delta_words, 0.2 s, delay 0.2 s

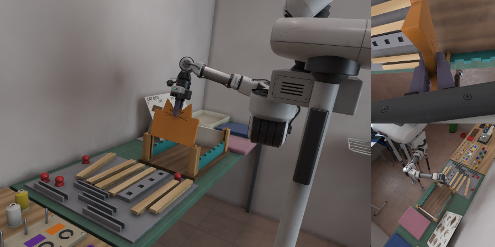R -10 292 1176, -11 97 -20, 48 23 85, 12. Base. Camera 1318, 3 27 96, 99 -10 0

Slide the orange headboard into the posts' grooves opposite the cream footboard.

R left 13 down 20 near 24 tipaway 11 tipright 6 close 12 B500500500
